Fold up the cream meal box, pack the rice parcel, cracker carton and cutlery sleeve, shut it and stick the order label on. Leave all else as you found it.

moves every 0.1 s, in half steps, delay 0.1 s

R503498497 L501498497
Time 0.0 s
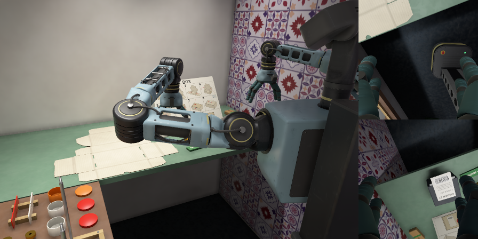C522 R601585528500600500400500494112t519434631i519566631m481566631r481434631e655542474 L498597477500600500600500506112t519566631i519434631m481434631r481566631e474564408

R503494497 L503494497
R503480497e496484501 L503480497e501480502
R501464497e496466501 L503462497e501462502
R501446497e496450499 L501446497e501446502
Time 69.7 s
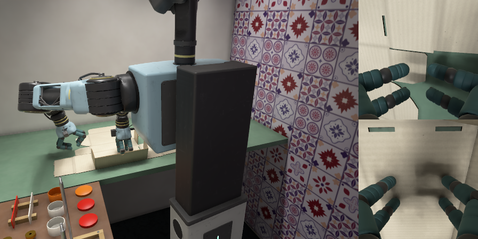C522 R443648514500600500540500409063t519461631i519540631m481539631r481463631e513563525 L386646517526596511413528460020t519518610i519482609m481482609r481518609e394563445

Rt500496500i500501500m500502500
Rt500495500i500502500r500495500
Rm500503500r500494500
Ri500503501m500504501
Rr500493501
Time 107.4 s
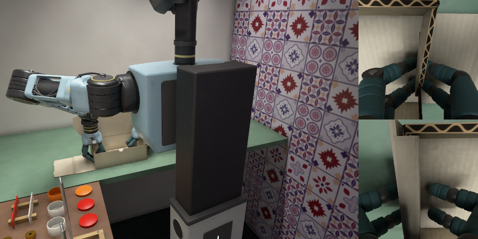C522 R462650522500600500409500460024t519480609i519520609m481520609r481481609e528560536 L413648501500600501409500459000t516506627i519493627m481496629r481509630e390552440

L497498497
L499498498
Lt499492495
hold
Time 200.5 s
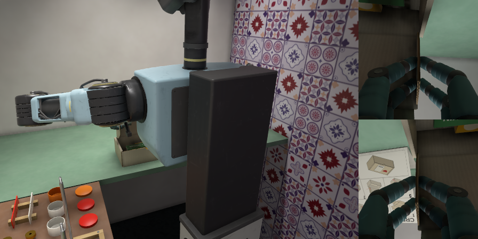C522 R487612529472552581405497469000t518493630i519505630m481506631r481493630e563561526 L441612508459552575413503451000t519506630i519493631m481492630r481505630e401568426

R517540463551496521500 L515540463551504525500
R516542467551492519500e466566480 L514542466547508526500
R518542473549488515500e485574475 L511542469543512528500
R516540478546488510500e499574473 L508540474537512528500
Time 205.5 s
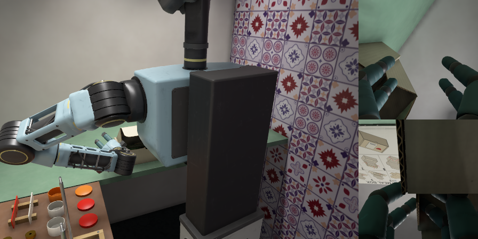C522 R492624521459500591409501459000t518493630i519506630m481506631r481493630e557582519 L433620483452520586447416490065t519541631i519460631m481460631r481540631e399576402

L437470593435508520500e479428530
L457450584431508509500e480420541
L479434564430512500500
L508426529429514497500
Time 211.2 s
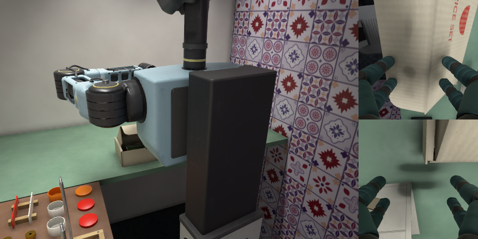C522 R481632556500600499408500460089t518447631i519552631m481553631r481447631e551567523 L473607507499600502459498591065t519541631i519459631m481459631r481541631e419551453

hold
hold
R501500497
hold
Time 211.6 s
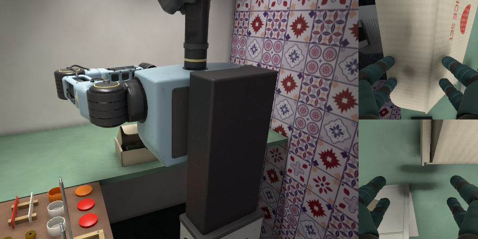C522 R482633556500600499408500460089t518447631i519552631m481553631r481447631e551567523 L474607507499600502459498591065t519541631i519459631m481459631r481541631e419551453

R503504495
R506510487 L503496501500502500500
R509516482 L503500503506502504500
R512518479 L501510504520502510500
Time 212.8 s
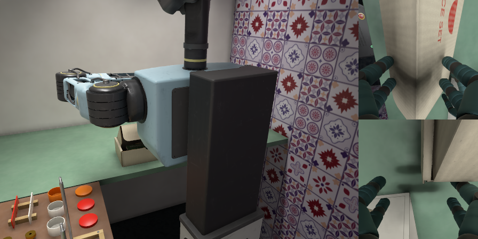C522 R483636552500600500408500461090t518447631i519553631m481553631r481447631e554569523 L471616514494599514461485591066t519541631i519458631m481458631r481541631e420554453

L503538495515500506500
L504540488520500508500
L504536486522500509500i500503500m500503500
L504534488522500509500m500504500
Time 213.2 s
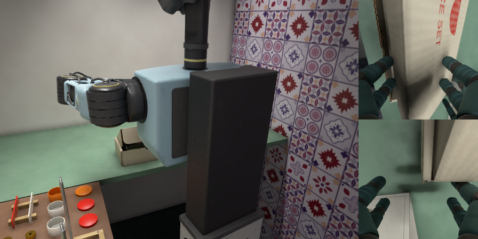C522 R484636552500600500408500461090t518447631i519553631m481553631r481447631e554569523 L472623513489596525462472588067t519541631i519458631m481458631r481541631e419557452

L506528485510500505500
L507518478490500497500
L507510477473500488500t500498500
L506510481463500483500t500495500i500506500m500507500r500492500
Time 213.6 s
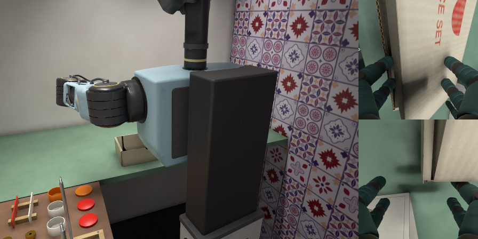C522 R483636552500600499408500461090t518447631i519553631m481553631r481447631e554569523 L473625510490597523462475589069t519544631i519459631m481458631r481545631e419558452

L504510486460500482500t500491500i500509500m500509500r500487500
L503512490463500483500
L504512492468500486500t500492500i500510500m500510500r500487500
L503514495475500489500t500491500i500511499m500512499r500486499
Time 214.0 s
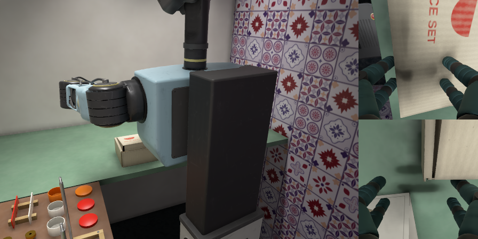C522 R483636552500600500408500461090t518447631i519553631m481553631r481447631e554569523 L474627509499600501460499592061t519540631i519462631m481462631r481540631e421561453

L501514497485500492500t500491499i500513498m500513498r500485499
L501510497t500498500i500503500m500503500r500495500
Li500498500m500498500
L501500496497500499500t500503501i500494501m500494501r500504501
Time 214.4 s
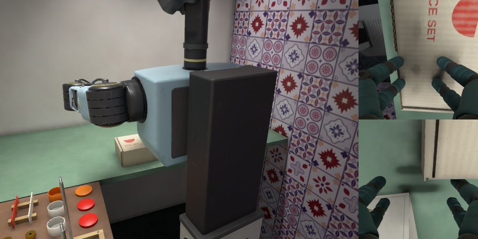C522 R483636552500600500408500460090t518447631i519553631m481553631r481447631e554569523 L474629508502600495460506592047t519534631i519471631m481471631r481530630e423562454

L501494496t500503500i500494500m500494500r500505500e501492502
L501484496t500503500i500495500m500494500r500506500
L501480497t500503500i500496500r500505500
L501484497t500504500i500493500m500494500r500507500
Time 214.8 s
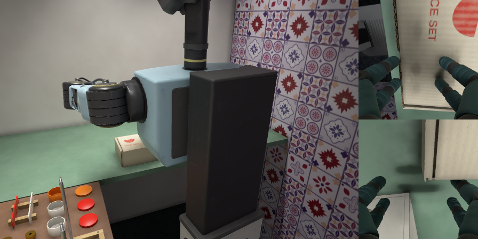C522 R483636552500600500408500461090t518447631i519553631m481553631r481447631e554569523 L474627508502600494461507592056t519537631i519465631m481465631r481535631e423561454

hold
Li500496500
L499498498m500498500
hold
hold
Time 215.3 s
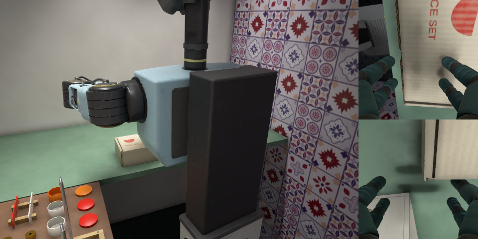C522 R483636552500600500408500461090t518447631i519553631m481553631r481447631e554569523 L474626508502600494461507592064t519540631i519460631m481460631r481540631e423560454

hold
R501488497e494486500 L499490498e500490500
R501472497e494468500 L501474497e500474500
R501454497e496452499 L501454497e500456500
R501442496e496446499 L501442496e500448500
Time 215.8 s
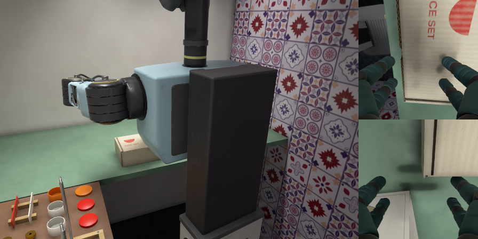C522 R483632552500600500408500461090t518447631i519553631m481553631r481447631e554565524 L474622508503600494460507592064t519540631i519460631m481460631r481540631e423556454

R501436497e496444499 L499436496e500444500
R499436498e496444499 L499438498e500444500
R499446498e494448500 L499446498e503448501
R499462498e493456498 L501462497e503456501
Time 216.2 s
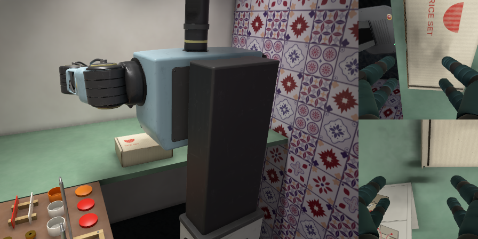C522 R483620552500600500408500461090t518447631i519553631m481553631r481447631e554554524 L474610508502600494461507592064t519540631i519460631m481460631r481540631e422546454

R501480497
hold
L499498498
hold
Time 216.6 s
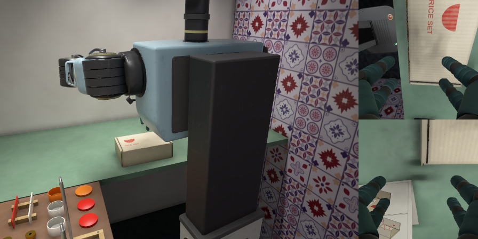C522 R483619552500600500408500461090t518447631i519553631m481553631r481447631e554551524 L474609508503600494461507592064t519540631i519460631m481460631r481540631e423543454

hold
hold
R546502493515482495500t500508500i500491500m500492500r500509500 L459506510503500501500t500495500i500505500m500505500r500495500
R592508486528462488500t500512500i500488500m500488500r500512500 L417514522505500503500
R621508472535452486500t500512500i500488500m500489500r500512500 L390518531507500502500t500495500i500505500m500505500r500495500
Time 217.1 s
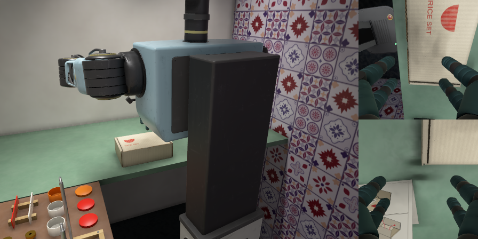C522 R488619552501600505411503455082t518451631i519549631m481549631r481451631e561551525 L470609510502600494460506592060t519538631i519462631m481462631r481538631e420543453

R626504460535450486500t500512500i500488500m500489500r500512500 L384518533508500504500t500495500i500505500m500505500r500495500
R627502451535450484500t500512500i500488500m500489500r500512500 L383518533508500504500t500495500i500505500m500505500r500495500
R627502451535450484500t500512500i500488500m500488500r500512500 L388518530508500504500t500495500i500505500m500505500r500495500
R627506463537450483500t500512500i500488500m500488500r500512500 L424514519t500495500i500505500m500505500r500495500
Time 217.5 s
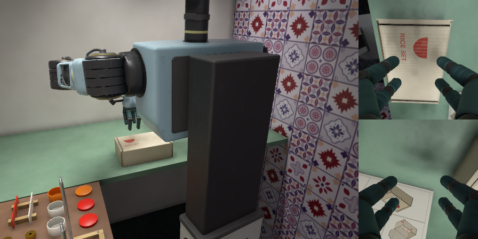C522 R511620546505596529430524433052t518467631i519535631m481536631r481466631e585548522 L449613516501600498460502592048t519532631i519467631m481467631r481533631e416544448

R630510477537450483500t500507500i500488500m500488500r500512500 L463506508t500495500i500505500m500505500r500495500
R630520490537448483500t500505500i500495500m500494500r500505500 L492500501t500495500i500505500m500505500r500495500
R631528494538446483500t500504500i500495500m500494500r500505500 Lt500495500i500505500m500505500r500495500
R625534481540446482500t500508498i500490497m500490497r500510497 Lt500495500i500505500m500505500r500495500
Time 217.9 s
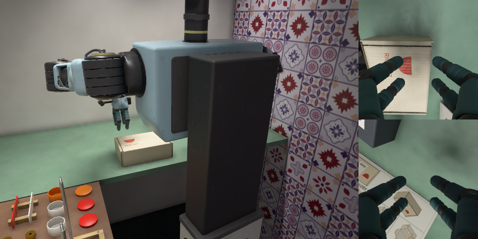C522 R534622543500586551457547423031t518477631i519524631m481524631r481477631e607545511 L442614518500600500460500592036t519526631i519473631m481473631r481527631e415544448

R619532460540448482500t500501500i500498500m500498500r500501500 Lt500496500i500505500m500505500r500495500
R612526439537450485500t500499500m500499500r500499500 Lt500496500i500505500m500505500r500495500
R610516427535450486500m500502501r500497501 Lt500496500i500505500m500505500r500495500
R614506432535452486500i500501500 Lt500496500i500505500m500505500r500496500
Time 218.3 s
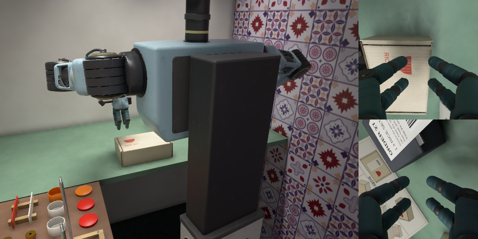C522 R555628537488571569488568428025t518479631i519520631m481520631r481480631e622539495 L442614518500600500460500592025t519520631i519479631m481479631r481522631e415544448

R621498446536452488500 Lt500496500i500505500m500505500r500496500
R627490470534454488500 Lt500496500i500505500m500505500r500496500
R622486486532458487500 Lt500496500i500505500m500505500r500496500
R585490495520470491500 Lt500496500i500505500m500505500r500496500
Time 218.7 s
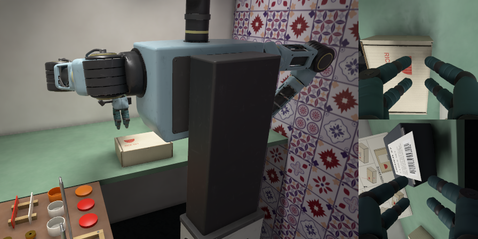C522 R577627528472557577513582444026t518479631i519521631m481521631r481479631e629527481 L442614518500600500460500592014t519515631i519484631m481484631r481517631e415544448

Lt500496500i500505500m500505500r500496500
R510498499 Lt500496500i500505500m500505500r500496500
Lt500496500i500505500m500505500r500496500
R499498498 Lt500496500i500505500m500505500r500496500
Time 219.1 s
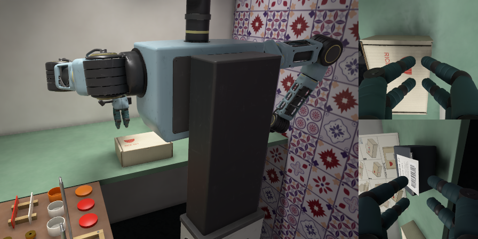C522 R585626528466553578521585451026t518479631i519521631m481521631r481479631e629525479 L442614518500600500460500592004t519510631i519490631m481490631r481512631e415545448

Lt500496500i500505500m500505500r500496500
Lt500496500r500496500
Lr500496500
L499498496t500499500i500502499m500501500r500497500
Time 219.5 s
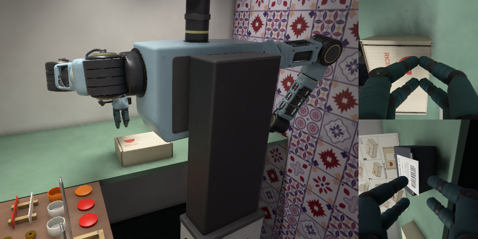C522 R585626528466553578521585451026t518479631i519521631m481521631r481479631e629525479 L442614518500600500460500592000t519506632i519493632m481494631r481508631e415544448

Lt500496498i500507497m500506497r500495498
Li500508497m500507497r500495497
hold
Lr500495498
hold
R497508505504500501500 Li500506497m500505498r500495498
R492526520510498503500
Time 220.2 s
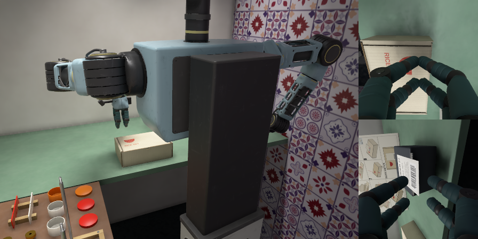C522 R585626528466553578521585451026t518479631i519521631m481521631r481479631e629526480 L442614518500600500460500592000t519506631i519494632m481495631r481508631e415544448

R488536532515498506500
R484532539512498504500 Lt500497498
R482520540508500504500 Li500505498r500496498
R481508538
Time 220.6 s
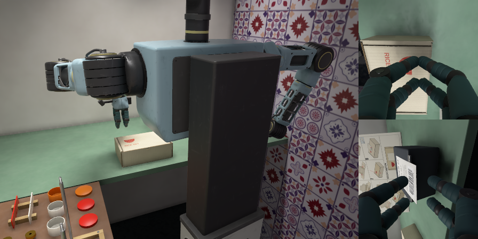C522 R582632535463546581519589458026t518479631i519521631m481521631r481479631e626534488 L442614518500600500460500592000t519506631i519494631m481495631r481508631e415544448

R484500529 Lt500497499
R491496516 Lm500504498
hold
hold
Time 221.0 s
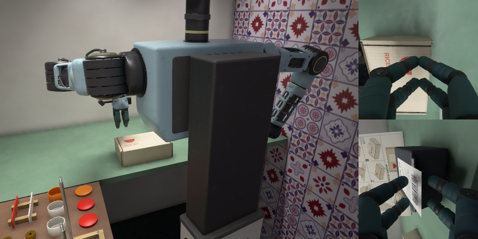C522 R580632540464545581518589459026t518479631i519521631m481521631r481479631e626535489 L442614518500600500460500592000t519507631i519494631m481495631r481508631e415544448

Lt500497499
hold
Rt500504500i500496500m500495500r500504500
Lr500496498
Rt500504500i500496500m500495500r500505500 Lt500498498i500504497
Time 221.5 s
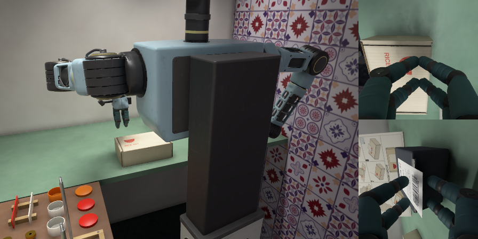C522 R580632540464545581518589459021t518482631i519518631m481518631r481481631e626535489 L442614518500600500460500592000t519507631i519494631m481495631r481508631e415544448

Rt500504500i500496500m500495500r500504500
Rt500504500i500496500m500495500r500504500 Lt500498499i500504498
Rt500504500i500496500m500495500r500504500
Rt500504500i500496500m500495500r500504500
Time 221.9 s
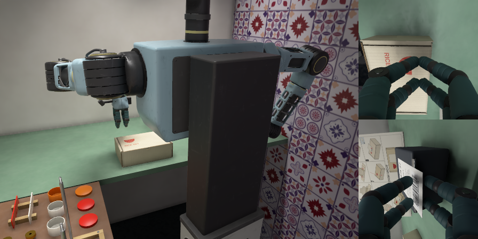C522 R580632540464545581518589459012t518486631i519514631m481512631r481486631e626535489 L442614518500600500460500592000t519507631i519494631m481495631r481508631e415544448

Rt500504500i500496500m500495500r500504500
Rt500504500i500496500m500495500r500504500 Lm500503498r500497498
Rt500504500i500496500m500495500r500504500
Rt500504500i500496500r500504500
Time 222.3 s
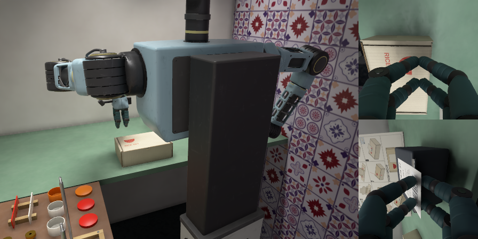C522 R580632540464545581518589458003t518491631i519510631m481507631r481490631e626535489 L442614518500600500460500592000t519507631i519494631m481495630r481508630e415544448

Rt500499500i500496500r500502500
Rt500499500i500496500m500499499r500499500
Rt500504498i500497498m500494497r500505498
Rt500509497i500492496m500489495r500511495
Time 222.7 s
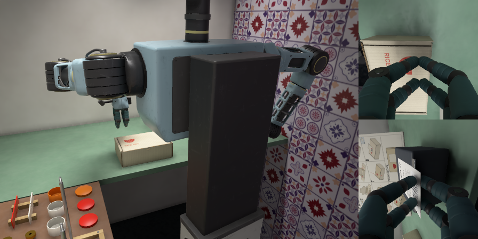C522 R580632540464545581518589459000t518491631i519506631m481506631r481491631e626535489 L442614518500600500460500592000t519507631i519494631m481495630r481508630e415544448

Rt500512495i500488493m500484492r500517492
R499496498i500487493m500484492
R499488498
R499476498
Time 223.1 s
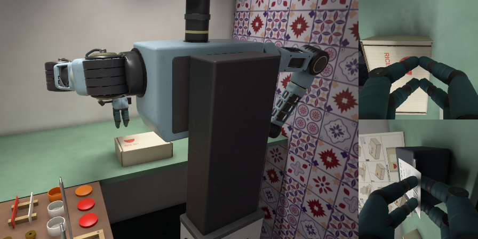C522 R580631540464545582518589459000t518493630i519506630m481505631r481493630e626535489 L442614518500600500460500592000t519507631i519494631m481495630r481508630e415544448

R498464501
R498450501
R495440504
R494434508
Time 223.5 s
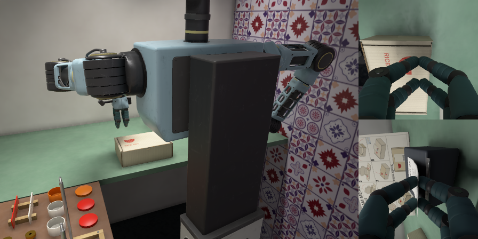C522 R580624541464546581518589458000t518494630i519505630m481504631r481493631e629529483 L442614518500600500460500592000t519507631i519494631m481495630r481508630e415544448

R492432513 Li500503498
R492432515 Lt500498499
R492430515
R493430511
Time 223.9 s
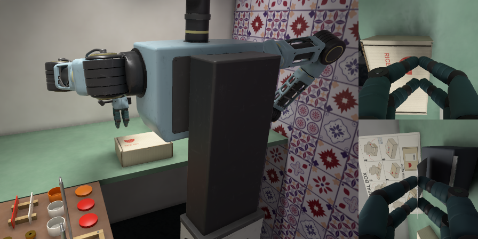C522 R579611544464546581518589458000t518494630i519505629m481504631r481493631e630521475 L442614518500600500460500592000t519507630i519494630m481495630r481508630e415544448

R494430506
R476454504
R441498501
R409536499
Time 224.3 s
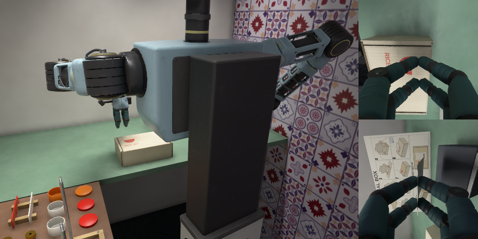C522 R574603545464545581518589458000t518494630i519505629m481504631r481493631e630517472 L442614518500600500460500592000t519507630i519494630m481495630r481508630e415544448

R391550495503500501500
R384546489
R382538477
R382528468
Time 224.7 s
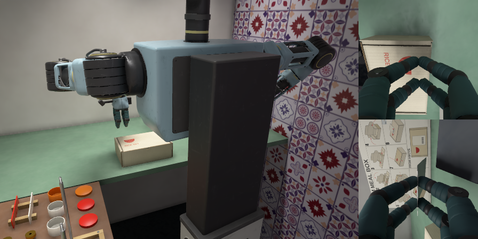C522 R554612544464544582518590459000t518494630i519505629m481504631r481493631e626532489 L442614519500600500460500592000t519507630i519494630m481495630r481508630e415544448

R380518465502500499500
R381510460
R382502456
R384494451e415578560
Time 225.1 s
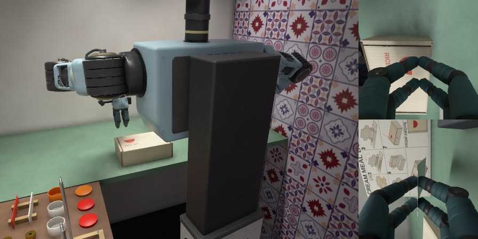C522 R532615537464544582518590460000t518494630i519505629m481504631r481493631e615548502 L442614518500600500460500592000t519507630i519494630m481495630r481508630e415544448

R385486446
R387482446503500501500
R388480443
R390480442
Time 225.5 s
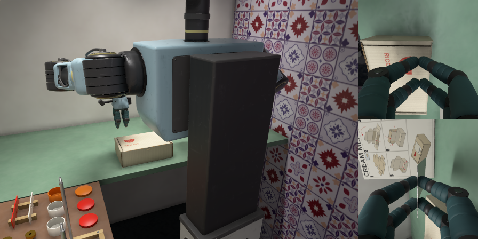C522 R511612528464543583517590461000t518494630i519505629m481504631r481493631e597562511 L442614518500600500460500592000t519507630i519494630m481495630r481508630e415544448

R390480442e379564516
R388482445e374556507
R385486448i500489495r500516492e372550497
R385490448501500502500e372544484
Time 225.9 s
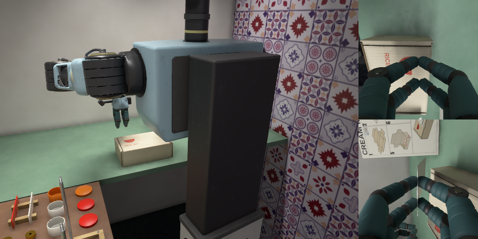C522 R491609519464543583517590461000t518494630i519505629m481504631r481493631e574574513 L442614518500600500460500592000t519507630i519494630m481495630r481508630e415544448

R384494451
R408496459
R447496476
R482498489
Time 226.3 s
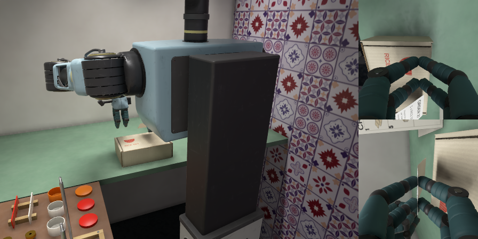C522 R473608512464542583517591461000t518494630i519505630m481504631r481493631e556579509 L441614518500600500460500592000t519507630i519494630m481495630r481508630e415544448

hold
hold
hold
R502500499502500499500
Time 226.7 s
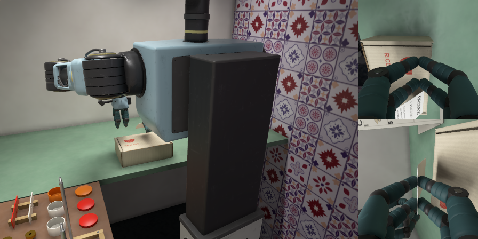C522 R473608512464542583516591461000t518494630i519505630m481504631r481493631e556579509 L442614518500600500460500592000t519507630i519494630m481495630r481508630e415544448

R501504497 L506500500
R500528494504500501500 L539502514
R501554491508500504500 L575506529e551502544
R504566488513500506500 L603510541
